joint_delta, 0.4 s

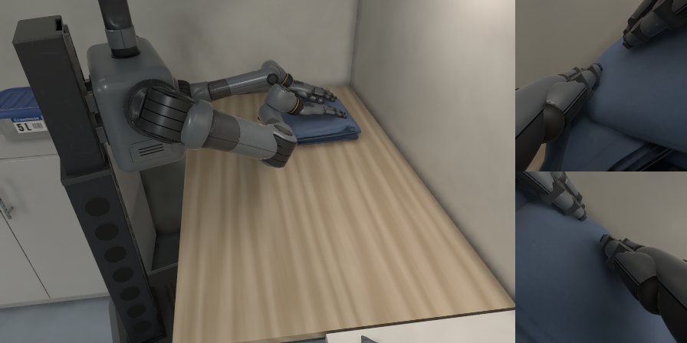R joints 59 11 -76 73 7 -74 91, 647 104 3, 26 -2 -96, 96 -8 26, 29, tips 58 103 74, 33 143 96, 6 154 101, -22 144 97. L joints 25 33 -17 87 43 -49 -6, 698 247 2, 24 -10 -97, -88 39 -26, 28, tips 58 -103 74, 33 -142 96, 6 -153 101, -22 -144 97. Torso joints 571. Base. Camera -16 -954 705, 30 75 -58, 92 -40 -4

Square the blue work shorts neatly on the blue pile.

R518517555561550438450494t501500500i500499501m500491509r500497503 L518528514552511415536493t500500500i499505505m500509509r500501500 B500500500
